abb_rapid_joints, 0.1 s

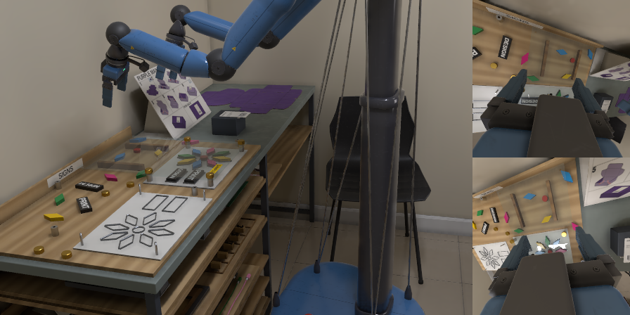R joints -21 39 72 8 -94 19, 660 39 1112, 23 23 -95, 8 -97 -21, 94. L joints 18 34 81 18 -97 -2, 672 336 1114, 37 -21 -90, 13 -95 28, 94. Torso joints 832. Base. Camera -468 1747 1533, 42 -84 -35, -90 -43 -5
T_ROB_R: MoveAbsJ [-20.7,39.3,72.3,7.6,-94.1,19.2], vmax, fine, tool0;
T_ROB_R: g_MoveTo 94.0;
T_ROB_L: MoveAbsJ [17.8,33.9,80.9,18.4,-96.7,-2.2], vmax, fine, tool0;
T_ROB_L: g_MoveTo 94.0;
Set_torso [832.2];
Set_base [0.0,0.0,0.0];

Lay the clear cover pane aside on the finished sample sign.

T_ROB_R: MoveAbsJ [-20.6,39.3,72.4,7.6,-94.1,19.2], vmax, fine, tool0;
T_ROB_L: MoveAbsJ [17.7,33.9,80.9,18.4,-96.7,-2.2], vmax, fine, tool0;
